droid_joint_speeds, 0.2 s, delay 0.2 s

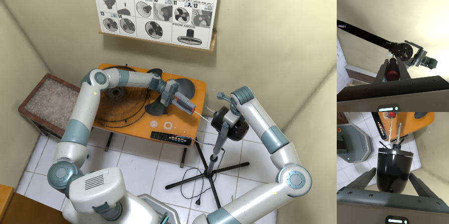R joints 106 38 -97 97 -78 92 -18, 625 -213 992, 1 -2 -100, 97 -23 1, 122. L joints 90 24 -132 69 37 72 169, 645 -1 922, -22 -97 5, 53 -7 85, 30. Torso joints 625. Base. Camera 29 -257 2259, 37 23 -90, 48 -88 -3

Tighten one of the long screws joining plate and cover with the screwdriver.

[-0.01, 0.00, 0.00, -0.01, 0.00, 0.00, 0.00, 0.05, -0.01, -0.01, 0.00, -0.01, 0.00, 0.01, 0.00, 1.00, 0.002, 0.000, 0.000, 0.00]
